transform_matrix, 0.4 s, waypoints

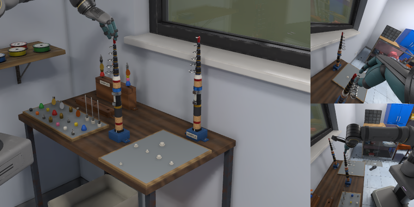R 580 -133 388, 35 -13 -93, -33 -94 0, 8, tips 13 25 104, 13 54 105, 6 36 62. Base. Camera -677 -905 748, 83 41 -38, 43 -90 -2
matrix: 0.875 -0.333 0.352 0.580 -0.307 -0.943 -0.129 -0.133 0.375 0.005 -0.927 0.388; gripper: 0.008; thumb: 0.013 0.025 0.104; index: 0.013 0.054 0.105; middle: 0.006 0.036 0.062
base: 0.000 0.000 0.000

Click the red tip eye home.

matrix: 0.918 -0.280 0.282 0.590 -0.200 -0.939 -0.281 -0.120 0.343 0.202 -0.917 0.401; gripper: 0.010; thumb: 0.013 0.023 0.104; index: 0.013 0.055 0.105; middle: 0.005 0.036 0.062
